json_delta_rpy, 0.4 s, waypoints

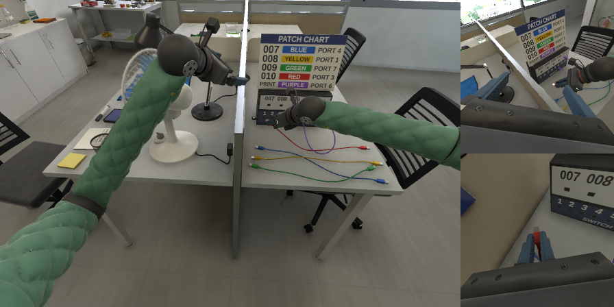R 846 -201 128, 65 39 -65, 52 -85 0, 13. L 774 -32 375, 72 -56 -42, -70 -62 -36, 110. Base. Camera 146 -6 626, 72 -3 -69, -4 -100 0

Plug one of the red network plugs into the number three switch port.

{"right": {"position": {"x": 19.3, "y": -31.4, "z": -13.2}, "rotation": {"roll": -0.1, "pitch": -0.1, "yaw": -22.3}, "grip": 0.00}, "left": {"position": {"x": 0.1, "y": -0.1, "z": 0.0}}, "base": {"forward": 0.0, "left": 0.1, "turn_left": 0.0}}
